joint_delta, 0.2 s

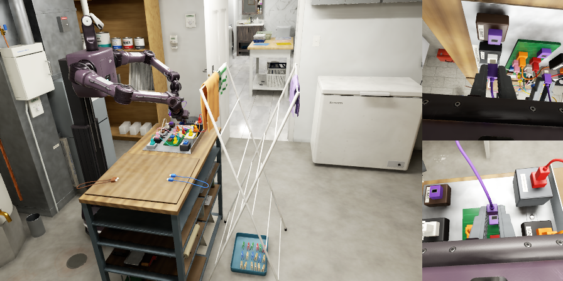R joints 70 16 -93 63 -40 15 -129, 573 94 94, 5 69 -72, 100 -8 0, 15. L joints 77 64 -103 95 -45 30 -150, 452 194 107, -6 -68 -73, 100 -9 0, 15. Torso joints 808. Base. Camera 1086 -1771 848, -16 89 -43, 99 16 -4

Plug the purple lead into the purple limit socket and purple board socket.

R489491493479512506489485 L484490496487516494495485 B500500500
